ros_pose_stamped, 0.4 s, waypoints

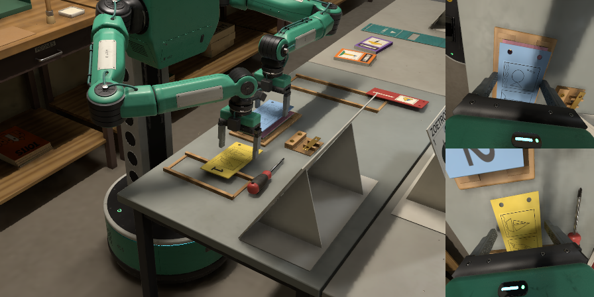R 561 -200 29, 1 -7 -100, 98 18 0, 104. L 500 28 53, 1 1 -100, 99 13 1, 94. Base. Camera 1470 -1242 897, -58 62 -53, 73 68 0
right_pose: {position: {x: 0.5606, y: -0.2004, z: 0.0291}, orientation: {x: 0.638, y: 0.769, z: -0.024, w: 0.025}}
right_gripper: {position: 0.1042}
left_pose: {position: {x: 0.4998, y: 0.0284, z: 0.0530}, orientation: {x: 0.659, y: 0.752, z: 0.006, w: 0.003}}
left_gripper: {position: 0.0941}
base: {forward: 0.0000, left: 0.0000, turn_left: 0.000}

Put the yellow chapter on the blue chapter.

right_pose: {position: {x: 0.5607, y: -0.2008, z: 0.0180}, orientation: {x: 0.638, y: 0.769, z: -0.027, w: 0.028}}
left_pose: {position: {x: 0.4985, y: 0.0333, z: 0.0449}, orientation: {x: 0.660, y: 0.751, z: 0.007, w: 0.002}}
left_gripper: {position: 0.0892}
base: {forward: -0.0001, left: 0.0000, turn_left: 0.000}
